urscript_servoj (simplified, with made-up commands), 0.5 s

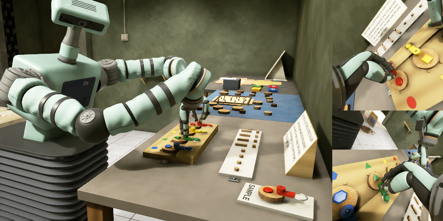R joints 89 29 -29 68 135 -127 -16, 599 -40 852, 1 -1 -100, -39 92 -1, 3, tips 13 31 104, 20 48 106, 5 47 104. L joints 102 62 -70 113 90 -99 108, 597 127 852, -1 1 -100, -100 -4 0, 4, tips 13 -31 104, 20 -48 106, 5 -47 104. Torso joints 92. Base. Camera 852 -848 1118, -36 91 -23, 93 37 1
right: servoj([1.5456, 0.5124, -0.5055, 1.1864, 2.3630, -2.2088, -0.2769])
right: rq_move(244)
right: set_thumb([0.013, 0.031, 0.104])
right: set_index([0.020, 0.048, 0.106])
right: set_middle([0.005, 0.047, 0.104])
left: servoj([1.7886, 1.0868, -1.2170, 1.9704, 1.5747, -1.7243, 1.8908])
left: rq_move(243)
left: set_thumb([0.013, -0.031, 0.104])
left: set_index([0.020, -0.048, 0.106])
left: set_middle([0.005, -0.047, 0.104])
set_torso([0.092])
set_base([0.000, 0.000, 0.0000])

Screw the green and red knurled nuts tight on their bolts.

right: servoj([1.3825, 0.6684, -0.5540, 1.7372, 1.6435, -1.7828, 0.7398])
right: rq_move(239)
right: set_index([0.020, 0.048, 0.105])
right: set_middle([0.005, 0.049, 0.106])
left: servoj([1.5532, 1.1331, -0.9401, 1.7378, 1.9911, -1.2927, 0.2317])
left: rq_move(242)
left: set_index([0.020, -0.048, 0.105])
left: set_middle([0.005, -0.049, 0.107])
set_torso([0.091])
set_base([0.000, 0.000, -0.0002])
